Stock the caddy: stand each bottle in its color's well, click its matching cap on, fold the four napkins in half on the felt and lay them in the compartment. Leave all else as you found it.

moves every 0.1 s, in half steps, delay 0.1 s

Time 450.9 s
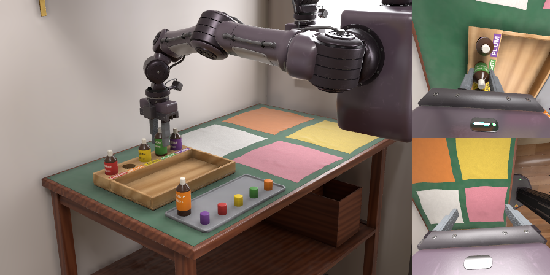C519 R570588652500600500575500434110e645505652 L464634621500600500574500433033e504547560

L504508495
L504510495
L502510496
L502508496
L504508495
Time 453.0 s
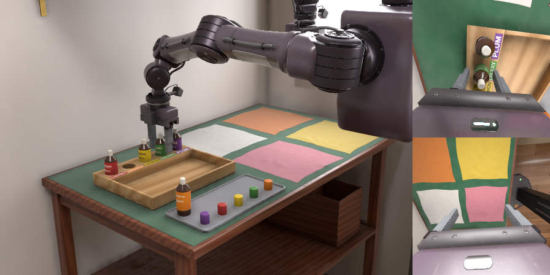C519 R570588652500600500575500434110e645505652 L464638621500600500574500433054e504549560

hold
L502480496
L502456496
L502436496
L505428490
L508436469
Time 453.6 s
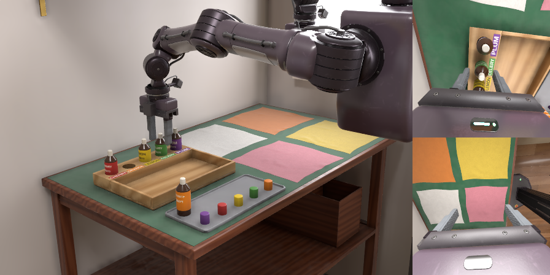C519 R570588652500600500575500434110e645505652 L464628621500600500574500433054e504542558

L514450444501498502500e464446428
L519472422e458452408
L523492409e462472403
L524500407
L524500407
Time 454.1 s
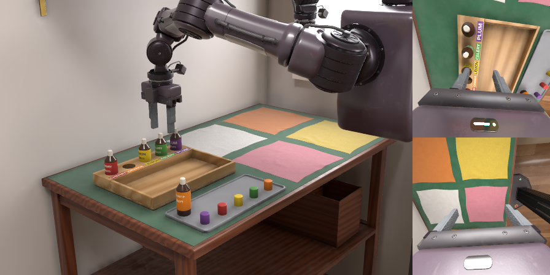C519 R570588651500600500575500434110e645505652 L468619603499600501575501434054e493531531

L525500408
L525500408
L523498409
L523498409
L525500408499500498500e507506417
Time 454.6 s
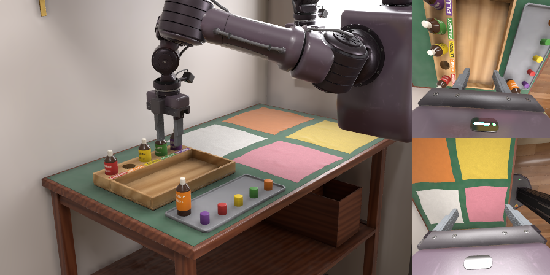C519 R570588652500600500575500434110e645505652 L474619578499600501575501434054e491532504

L523500409e512508419
L523500409
L525500408
L523502409
L522510415e531526426
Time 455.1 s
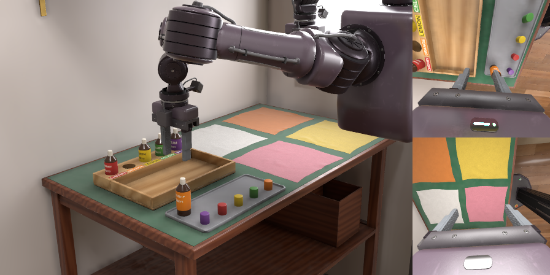C519 R570588651500600500575500434110e645505652 L480619553499600501575501434054e496539479

L516540440
L510566467
L506572487
L502562496
L502544499
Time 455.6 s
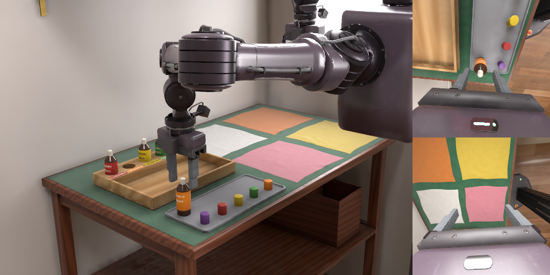C519 R570588651500600500575500434110e645505652 L483634541500600500575500434054e499545472

L503528501
L503514501
L503502498
hold
hold
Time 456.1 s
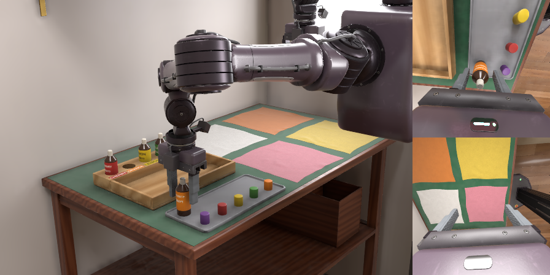C519 R570588651500600500575500434110e645505652 L483639541500600500575500434054e498546473

hold
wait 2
L502498503
L502498506
hold
hold
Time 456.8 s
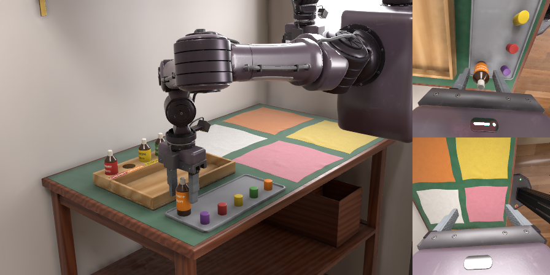C519 R570588651500600500575500434110e645505652 L483639542500600500575500434054e498545474

hold
L502498499500500500460
L502498499500500500460
L502498499500500500460
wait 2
L503498501500500500460
L503498501500500500466
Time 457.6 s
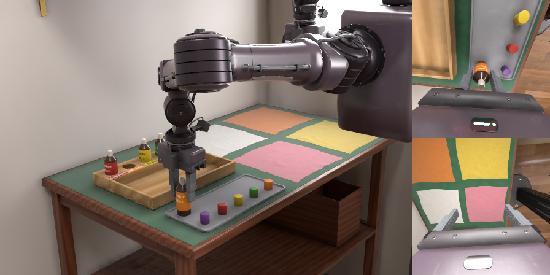C519 R570588651500600500575500434110e645505652 L483639542500600500575500434033e498545474

hold
hold
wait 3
L502480499
L502462499
L501446502
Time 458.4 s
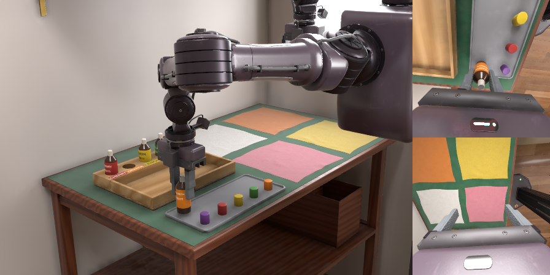C519 R570588651500600500575500434110e645505652 L483635542500600501575500434033e499545473

L497438507
L477450524
L459468543
L450484556
L448492559e475468573
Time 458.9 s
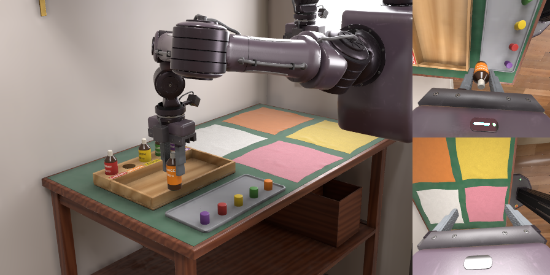C519 R570588651500600500575500434110e645505652 L474624550501600500575500434033e495539482

L452496562e479470575
L458496565
L466498569
L471498573
L472498575
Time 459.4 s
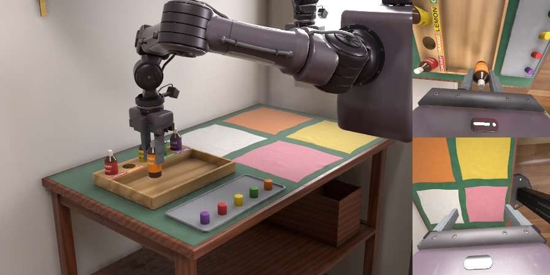C519 R570588651500600500575500434110e645505652 L463624569501600500575500434033e490534504

L474498574
L472498572
L469500570e507506593
L460506564e514510596
L452510559
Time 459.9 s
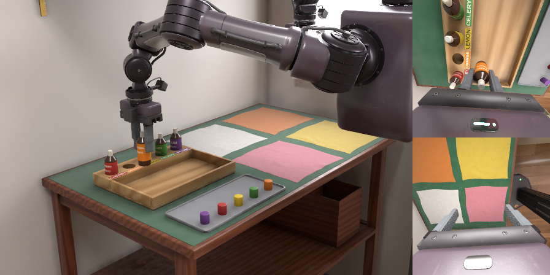C519 R570588652500600500575500434110e645505652 L453625590501600500575500434033e491535528

L456510547
L463508535
L473504524
L484502515
L493500507
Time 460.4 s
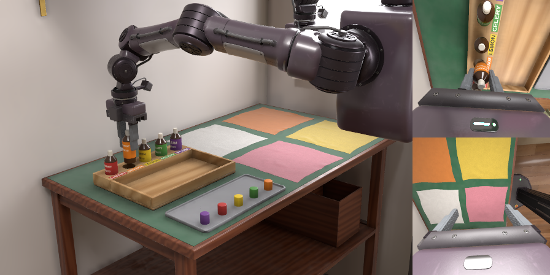C519 R570588652500600500575500434110e645505652 L443628600501600500575500434033e496542547

L500498500501500502500
hold
hold
hold
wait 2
L504498495
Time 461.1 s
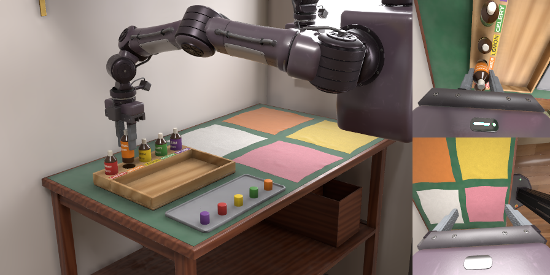C519 R570588652500600500575500434110e645505652 L443628600500600501575500434033e497543547

L505498492
L506498494
hold
L504498495
hold
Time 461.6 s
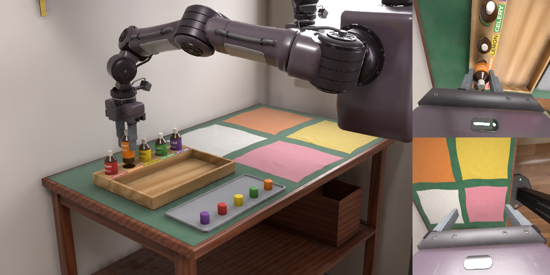C519 R570588652500600500575500434110e645505652 L443628600500600500575500434033e496542546

hold
L503500498
L503504498
L504506495
L504508495
L504508495
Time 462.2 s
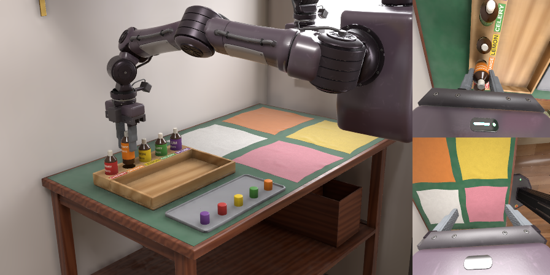C519 R570588652500600500575500434110e645505652 L443629599500600501575500434033e496543546

L503510498
L503510498
L505510497
L504508495
L502508496
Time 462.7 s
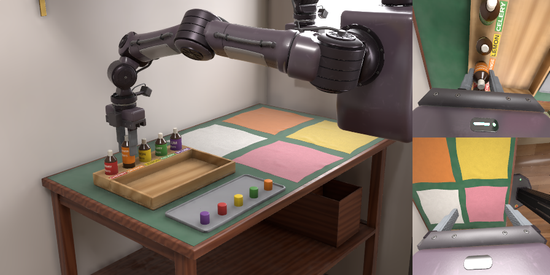C519 R570588652500600500575500434110e645505652 L443633600500600500575500434033e496545546

L502508496
L503508498
L505510497
L505510497
L504508495
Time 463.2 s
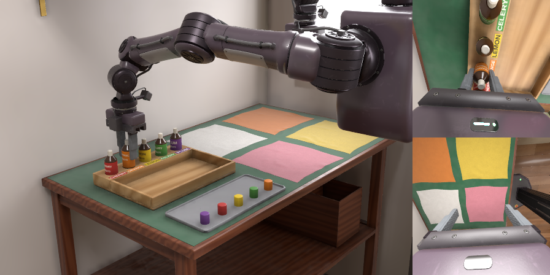C519 R570588652500600500575500434110e645505652 L443636600500600500575500434033e496547547

L502508496
L502508496
L503508498
L503506498
L505504497
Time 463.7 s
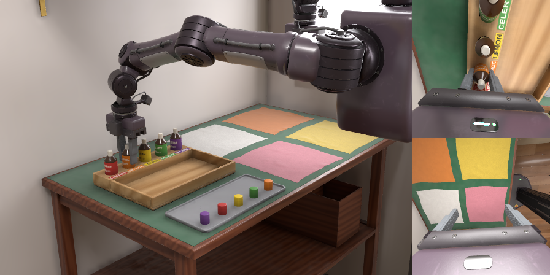C519 R570588652500600500575500434110e645505652 L443638599500600500575500434033e496548547

L505504497
L505506497
L503498498
hold
hold
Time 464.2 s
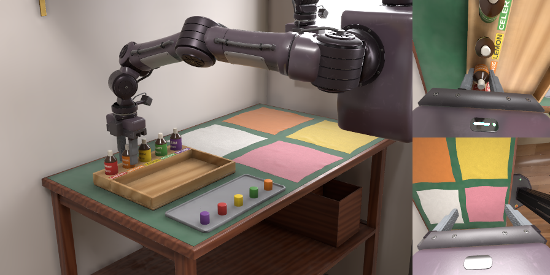C519 R570588652500600500575500434110e645505652 L443638600500600500575500434033e496548548

hold
hold
hold
L504498495500500500521
hold
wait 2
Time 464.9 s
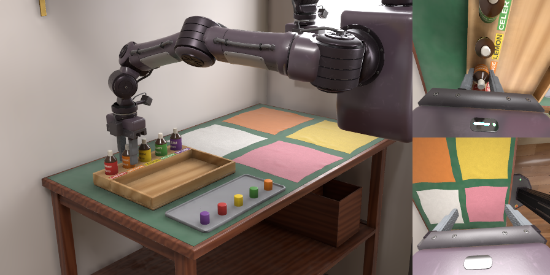C519 R570588652500600500575500434110e645505652 L443638600500600500575500434036e496548547

hold
hold
hold
hold
L505480497
L503456498
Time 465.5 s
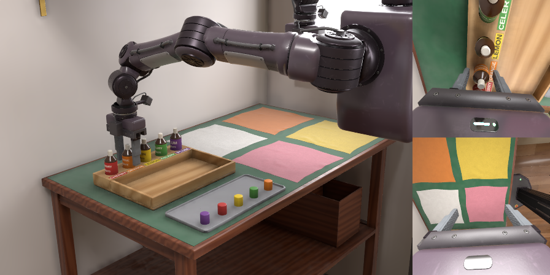C519 R570588652500600500575500434110e645505652 L443637600500600500575500434054e496547547

L502436496
L507428493
L524434478497500499500
L544450460
L557474445
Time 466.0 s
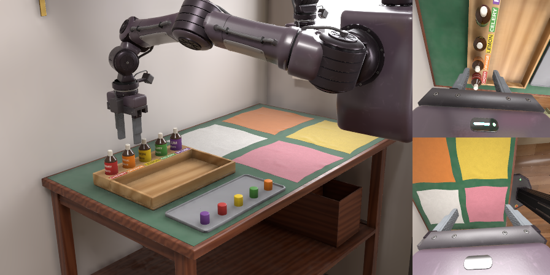C519 R570588652500600500575500434110e645505652 L448620596500600499575500434054e494536538

L566494436500500500497
L570506434e485492405
L571512436e492496417
L571516436e497502424
L569518437499500498495
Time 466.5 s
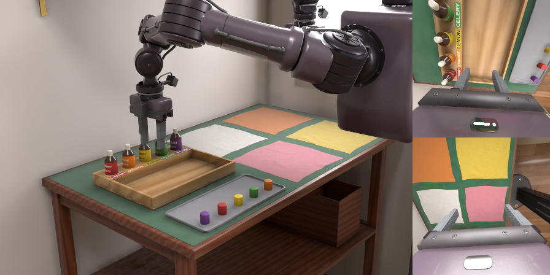C519 R570588651500600500575500434110e645505652 L466622578499600500575500434051e490533510

L569518437
L568518435499500498497
L568516435
L569516437
L569518437e514520436
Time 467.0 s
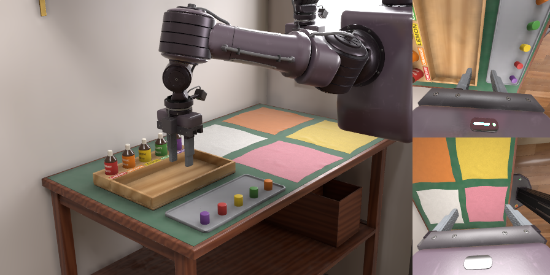C519 R570588651500600500575500434110e645505652 L485627560500600500575500434043e492538490

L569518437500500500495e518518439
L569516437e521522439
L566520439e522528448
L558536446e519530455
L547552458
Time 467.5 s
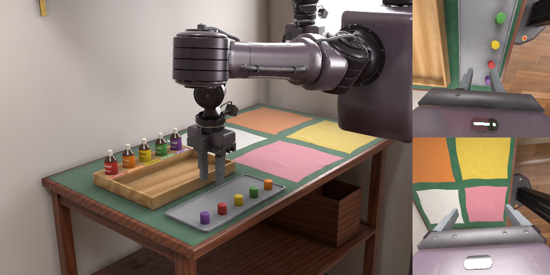C519 R570587651500600500575500434110e645505652 L503634544499600500575501434038e498546473

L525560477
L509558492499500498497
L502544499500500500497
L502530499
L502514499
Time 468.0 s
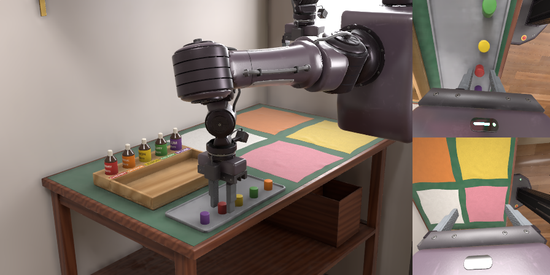C519 R570588652500600500575500434110e645505652 L506647541500600500575500434035e498550474

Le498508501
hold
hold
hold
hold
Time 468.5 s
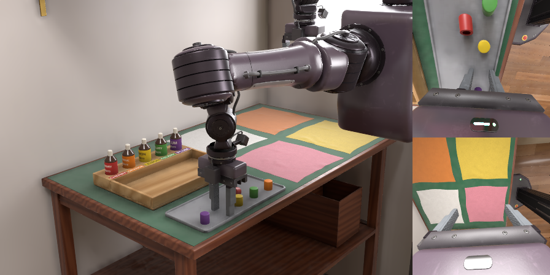C519 R570588651500600500575500434110e645505652 L506648541500600500575500434035e498551473

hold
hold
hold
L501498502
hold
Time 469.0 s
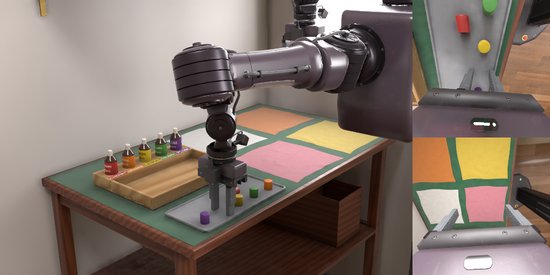C519 R570588651500600500575500434110e645505652 L506648541500600500575500434035e498551474

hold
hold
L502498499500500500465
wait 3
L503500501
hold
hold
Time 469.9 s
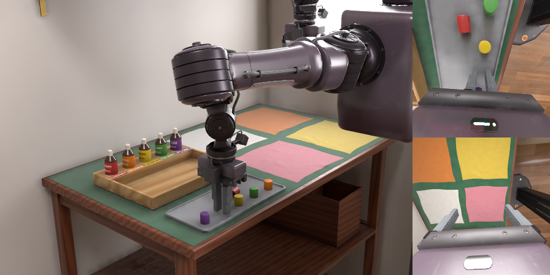C519 R570588651500600500575500434110e645505652 L506648541500600500575500434003e497551474

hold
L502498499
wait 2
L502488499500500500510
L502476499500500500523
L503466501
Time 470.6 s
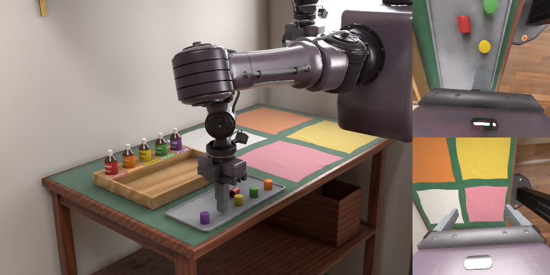C519 R570588651500600500575500434110e645505652 L506645541500600500575500434000e498550473

L500462500500502500536
L495460492
L488464484
L479478475
L472492468
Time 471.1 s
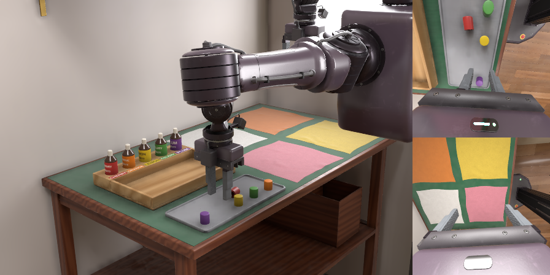C519 R570588651500600500575500434110e645505652 L503636538500600500574500433036e502551467

L467500464
L469502466500500500500
L478510476
L489518486
L497518492
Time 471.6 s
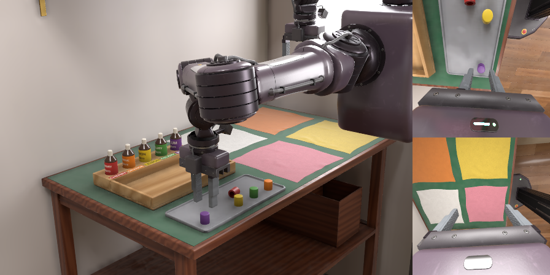C519 R570587651500600500575500434110e645505652 L495639530500600500574500433036e507555460

L501516497
L502514499
L503516501
L504518500
L503518501
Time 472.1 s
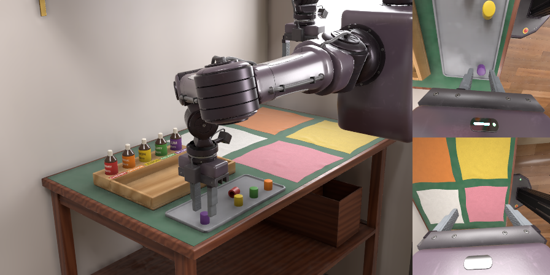C519 R570588651500600500575500434110e645505652 L495644530500600500574500433036e507555461

L502514499
L502512499
L503510501
L503508501
L502504499
